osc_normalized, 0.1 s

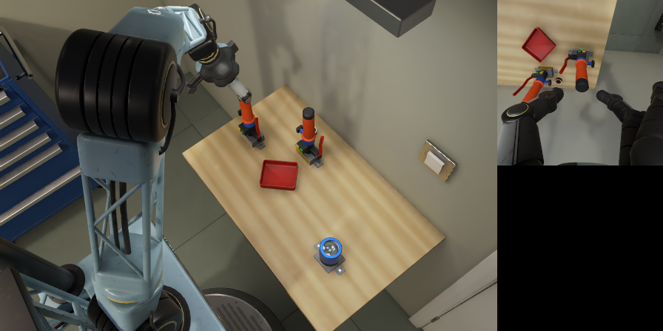R 561 377 1130, 27 2 -96, 1 100 2, 60, tips 0 -43 175, 30 124 158, 0 41 178, -30 121 160. Camera 238 -302 2019, 20 45 -87, 79 -60 -13

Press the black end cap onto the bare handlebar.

[-0.049, -0.029, 0.096, 0.000, 0.000, 0.000, 0.20, 0.000, 0.000, 0.000, 0.000, 0.000, 0.000, 0.000, 0.000, 0.000, 0.000, 0.000, 0.000]
